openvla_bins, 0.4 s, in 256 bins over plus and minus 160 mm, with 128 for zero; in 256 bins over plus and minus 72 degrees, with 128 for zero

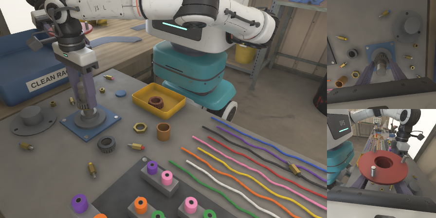R -299 -216 741, 63 75 -20, -70 44 -57, 71. L -235 -29 658, -2 78 62, -78 -40 48, 55. Base. Camera 1326, 2 -79 -62

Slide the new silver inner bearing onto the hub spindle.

128 128 128 128 128 128 122 128 139 137 128 128 128 91 128 128 128
